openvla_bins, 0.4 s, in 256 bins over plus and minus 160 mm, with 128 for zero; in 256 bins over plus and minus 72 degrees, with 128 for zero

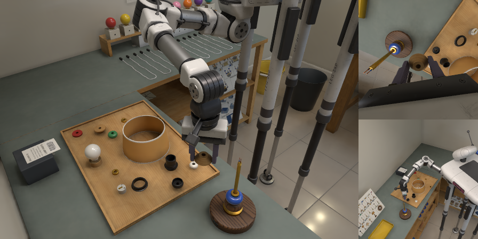R 67 103 768, 2 80 60, -98 -9 16, 49. Base. Camera 762, -3 -79 -61

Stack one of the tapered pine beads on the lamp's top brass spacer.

188 95 102 128 122 123 99 128 128 128
